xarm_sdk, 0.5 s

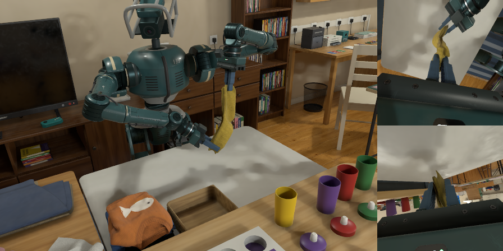R 424 102 863, 32 74 -59, -92 40 0, 20. L 409 168 1102, 8 -16 -98, -97 -23 -4, 6. Base. Camera 1445 -393 1496, -85 32 -42, 37 93 -6
right.set_servo_cartesian([424.1, 102.4, 863.4, -179.8, 53.5, -113.2])
right.set_gripper_position(155)
left.set_servo_cartesian([409.1, 168.1, 1102.0, -177.6, -10.0, -77.0])
left.set_gripper_position(46)
base.move(0.0, 0.0, 0.0)

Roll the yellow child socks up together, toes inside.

right.set_servo_cartesian([423.9, 102.2, 863.3, -179.1, 53.8, -112.7])
right.set_gripper_position(1)
left.set_servo_cartesian([409.1, 168.0, 1102.0, -177.6, -10.0, -77.0])
left.set_gripper_position(50)
base.move(0.0, -0.2, 0.0)
